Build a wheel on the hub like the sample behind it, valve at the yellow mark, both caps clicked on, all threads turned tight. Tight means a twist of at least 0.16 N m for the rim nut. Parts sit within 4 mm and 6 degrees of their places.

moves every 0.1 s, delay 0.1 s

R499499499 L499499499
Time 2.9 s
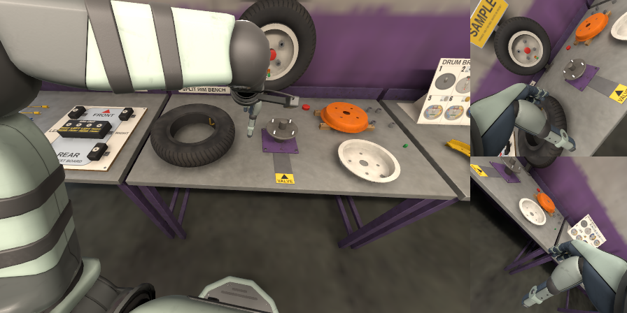C550 R662587254500600500517500599081t513490603i518589604m503590605r489590602e603534190 L512573342501600500484500401081t513510603i518411604m503411605r489410602e452511280

R499496499 L499496499
R499489499e501491501 L499489499e501491500
R498480499e501482500 L498481499e501482500
R498475499e500477500 L498476499e501477500
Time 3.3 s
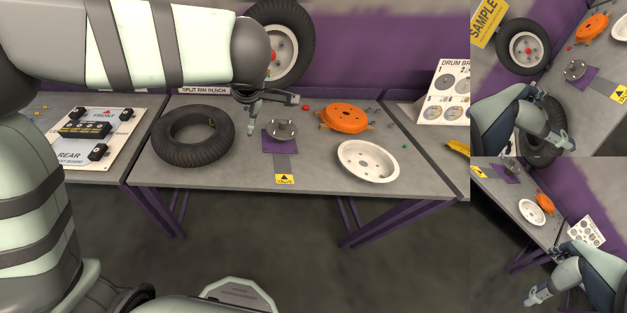C550 R662586254500600500517500599081t513490603i518589604m503590605r489590602e603534190 L512572342500600500484500401081t513510603i518411604m503411605r489410602e452511279

R498476499e500478501 L498477499e501478500
R499480499e501480501 L499480499e501479501
R499488499e502487500 L499488499e501486502
hold
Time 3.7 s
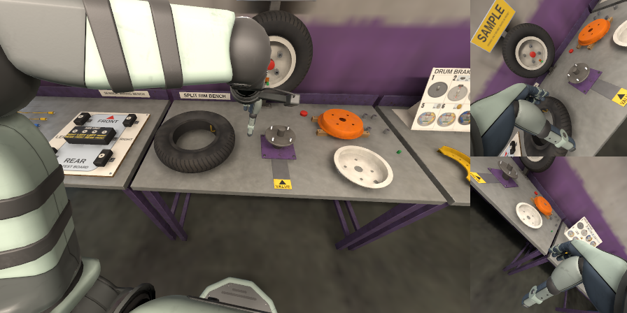C550 R662587254500600500517500599081t513490603i518589604m503590605r489590602e604534190 L512573342500600500484500401081t513510603i518411604m503411605r489410602e452511280

hold
hold
hold
R498500500500501501500 L498500499
R496508504501503506500 L497502500499497498500
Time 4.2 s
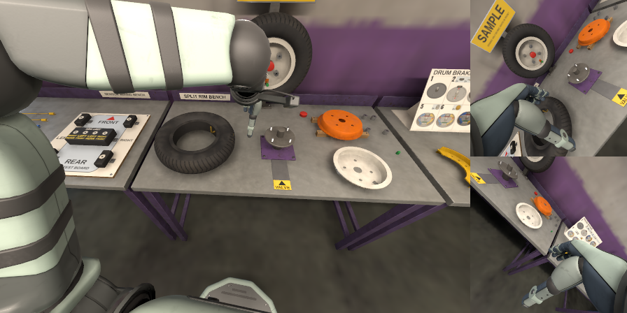C550 R662587254500600500517500599081t513490603i518589604m503590605r489590602e603534190 L511573342500600500484500401081t513510603i518411604m503411605r489410602e452511280

R493519510502507512500 L496506501497493497500
R490531517502511519500 L495508503495490497500
R487538522502513524500 L494510504494488496500
R483539527502514527500 L493512504493487495500
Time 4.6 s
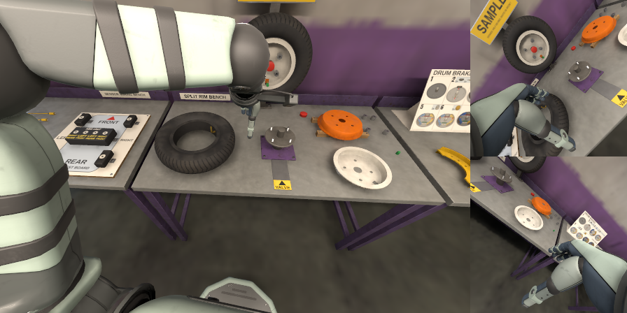C550 R659597260480598504528502596081t513490603i518589604m503590605r489590602e611542192 L510576343504600495494495400081t513510603i518411604m503411605r489410602e452513282

R478534532500515529500 L492513504492485494500
R472526536498514529500 L490514504492484494500
R467519541496513529500 L489515505492483494500
R462512545494511528500 L490515505492483494500
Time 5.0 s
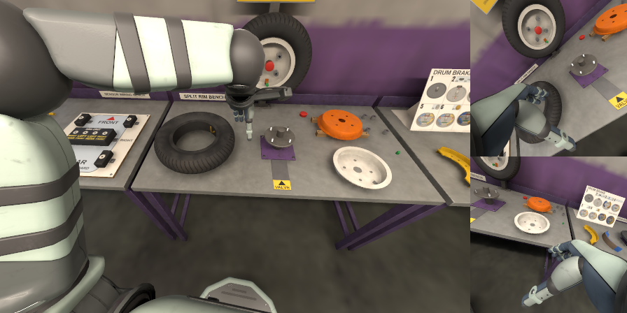C550 R650609272447584510542515589081t513490603i518589604m503590605r489590602e617552197 L508581345514598487512485402081t513510603i518411604m503411605r489410602e452515286

R459509547492510528500 L491515505491483494500
R457505546490508525500 L492515504491484494500
R455502545488507523500e514540543 L491515504492483494500
R452501544487505520500e510548550 L490515504492483494500
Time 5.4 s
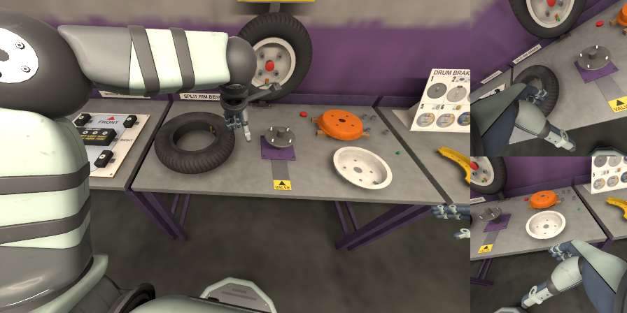C550 R631613294418556512542546578081t513490603i518589604m503590605r489590602e626568213 L505588347528594479536469412081t513510603i518411604m503411605r489410602e451520292

R450500543487503517500e504540553 L491515504492483493500
R448500541485502514500e499523553 L491515504491483493500
R447498540484502512500e495509551 L490515504491483494500
R446499538483502509500e492500550 L490515503492484494500
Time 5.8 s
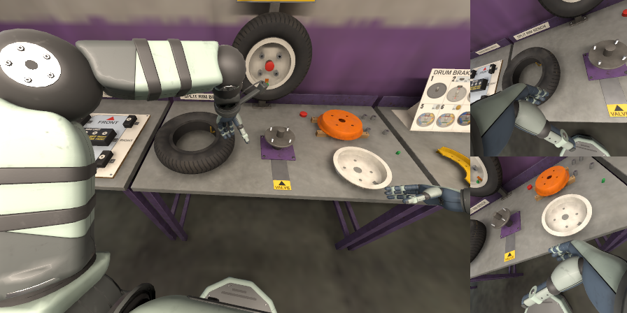C550 R610613312407536507532570564081t513490603i518589604m503590605r489590602e626579234 L502594349542587476553455428081t513510603i518411604m503411605r489410602e448526297

R445499536482503507500e489495549 L491515503492484494500
R444499534482503504500e486490549 L491515503492483494500
R443499532481503501500e482482550 L491516503491483494500
R441498530481504497500e476476550 L491515503491483494500
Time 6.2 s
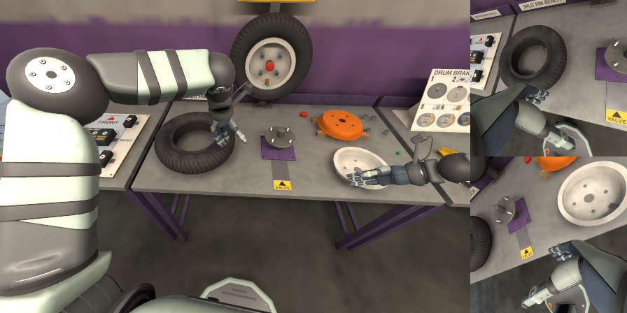C550 R591613326404528503526585545081t513490603i518589604m503590605r489590602e623577249 L500600351554581477562444446081t513510603i518411604m503411605r489410602e445530300

R440497528481506493500e470473550 L491515503492484494500
R439497524481509487500e463468549 L492514503493485494500
R440496521481512482500e452461549 L492514502493486494500
R446494517485514479500e447456541 L493511502494487495500
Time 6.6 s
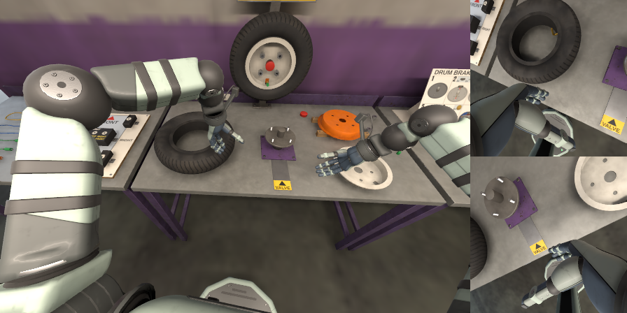C550 R563613339409540502540591514081t513490603i518589604m503590605r489590602e606561274 L497607353567572482567431471081t513510603i518411604m503411605r489410602e440538305

R456494513490515478500e446460532 L494509501495489496500
R469495508494512482500e454470522 L496507500496491497500
R481496504497509487500e465480514 L497505499496493498500
R492498501e480489507 L499503499
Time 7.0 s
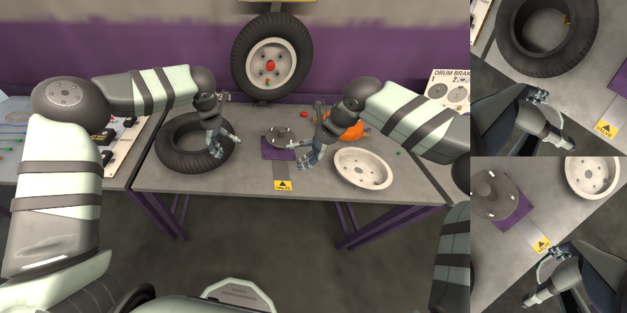C550 R549612345423563510562578493081t513490603i518589604m503590605r489590602e592550282 L496611354572568487566427485081t513510603i518411604m503411605r489410602e438541306

R498499500500502498500e491497503
hold
hold
hold
